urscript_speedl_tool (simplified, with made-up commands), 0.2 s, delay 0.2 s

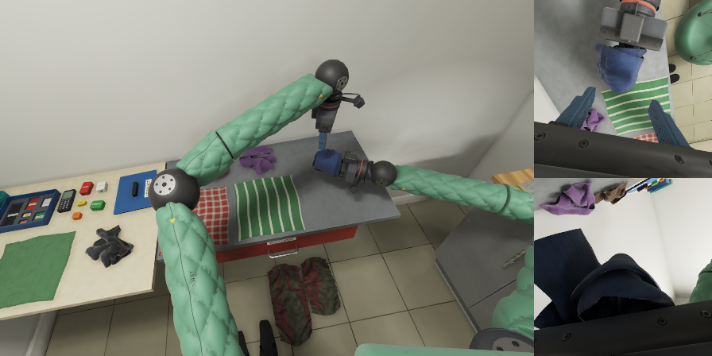R 140 701 678, -94 -4 33, -32 -15 -94, 8. L 144 593 676, 0 100 -1, -34 -1 -94, 75. Base. Camera 1645, -6 75 65, 100 7 0

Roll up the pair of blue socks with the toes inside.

right: speedl(in_tool([-0.003, 0.001, -0.001, 0.01, 0.01, -0.24]), a=5)
right: rq_move(240)
left: speedl(in_tool([-0.001, 0.002, -0.001, 0.00, 0.00, 0.00]), a=5)
left: rq_move(80)
set_base([0.000, 0.000, 0.00])
